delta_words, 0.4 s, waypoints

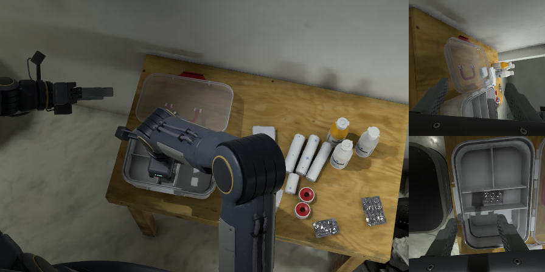R -121 1405 449, 0 100 1, 20 -1 98, 56. L -279 1406 626, 91 38 18, 41 -86 -29, 80. Camera 1568, -3 94 35, 100 3 0

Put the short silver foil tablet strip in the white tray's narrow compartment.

R right 5 up 34 near 70 tipaway 0 open 26 L right 0 tipaway 0
